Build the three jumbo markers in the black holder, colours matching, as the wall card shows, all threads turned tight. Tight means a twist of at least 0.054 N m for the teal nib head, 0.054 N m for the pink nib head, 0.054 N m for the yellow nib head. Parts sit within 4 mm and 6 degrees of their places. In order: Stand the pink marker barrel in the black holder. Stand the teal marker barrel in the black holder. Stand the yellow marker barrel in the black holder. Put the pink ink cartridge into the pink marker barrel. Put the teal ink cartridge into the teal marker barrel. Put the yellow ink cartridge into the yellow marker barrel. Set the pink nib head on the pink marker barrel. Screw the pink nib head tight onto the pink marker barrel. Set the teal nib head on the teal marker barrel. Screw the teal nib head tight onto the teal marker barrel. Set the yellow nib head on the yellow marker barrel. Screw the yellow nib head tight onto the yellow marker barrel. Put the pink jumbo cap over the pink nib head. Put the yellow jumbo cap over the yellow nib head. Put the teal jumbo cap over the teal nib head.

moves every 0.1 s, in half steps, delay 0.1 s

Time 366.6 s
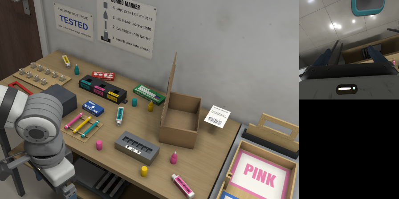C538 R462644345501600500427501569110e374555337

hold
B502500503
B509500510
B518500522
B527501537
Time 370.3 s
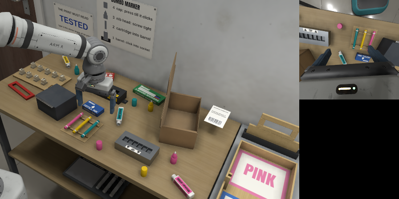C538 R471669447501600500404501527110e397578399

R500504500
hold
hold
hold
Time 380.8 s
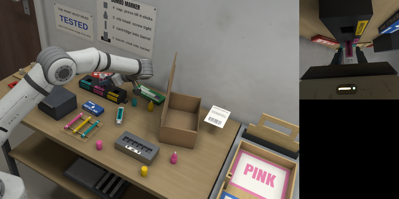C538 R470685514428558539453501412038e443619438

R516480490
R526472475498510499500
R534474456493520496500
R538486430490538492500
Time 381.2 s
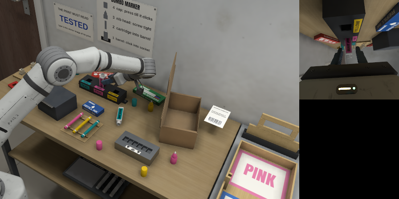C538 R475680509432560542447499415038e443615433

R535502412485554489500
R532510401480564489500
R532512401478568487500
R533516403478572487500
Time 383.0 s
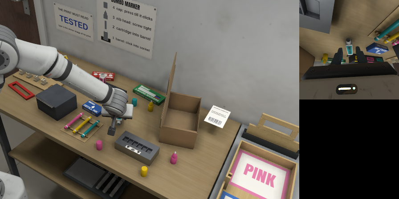C538 R491692463504582557400501506038e419587404

R501526520
R502530522
R501526518
R500518515
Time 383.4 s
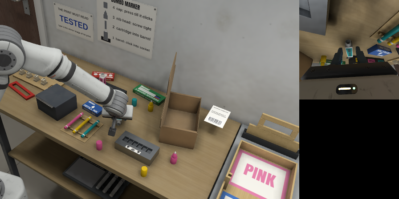C538 R491697468504582557400501505038e423590407

R500510506
hold
R500500500
R500498500500500500462
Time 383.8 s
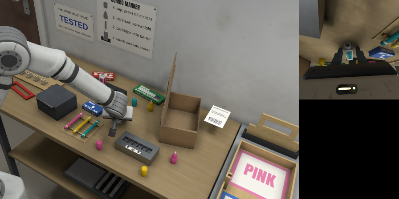C538 R491699469504582557400501505038e424590408

hold
hold
hold
hold
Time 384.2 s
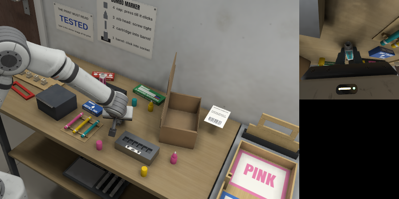C538 R491699469504582557400501505022e424590408

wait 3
R500486500
R499470502498498501500
R492448508496490501500
R482434519491478504500
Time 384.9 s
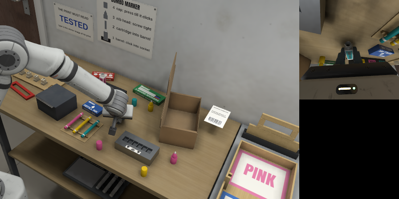C538 R491695469503582556400501504021e421589407

R464430538483460505500
R448436555472444505500
R441448561464436503500
R443456558456436499500
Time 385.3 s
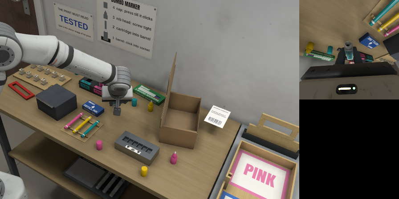C538 R483681478485590542404496474021e419589413

R447464557450440492500
R451470556447444487500
R456476555447448479500
R460476554449452470500
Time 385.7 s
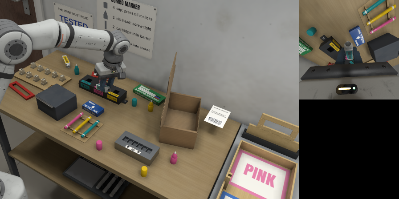C538 R471673491484599495424484437021e417595429

R463478555451456461500
R464480559453462454500
R465482563459466447500
R464482567466470443500
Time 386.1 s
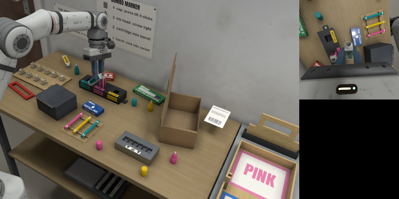C538 R463669504520590462438482423021e408600445

R463488572474472439500
R462496576482476439500
R463512572489480443500
R466524560494484454500
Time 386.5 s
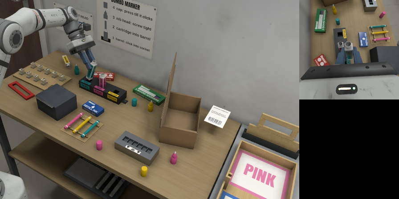C538 R456668517557570457446493416021e396607456

R481532538497490472500
R494530516498496486500
R502518499
R499508498
